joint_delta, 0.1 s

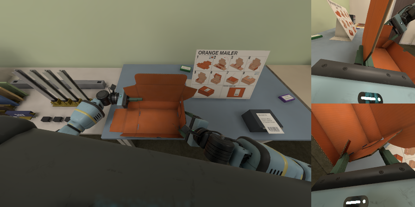R joints 63 46 -79 136 4 -68 0, 412 -88 858, 67 38 -64, 72 -13 68, 86. L joints 43 32 -24 78 129 -68 -103, 513 164 867, 17 -99 1, -98 -17 -15, 3. Torso joints 437. Base. Head 10 55. Camera 168 13 1338, 57 10 -82, 18 -98 0

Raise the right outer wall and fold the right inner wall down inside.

R512525500507546537482501 L499500500504498505500497 B500500500
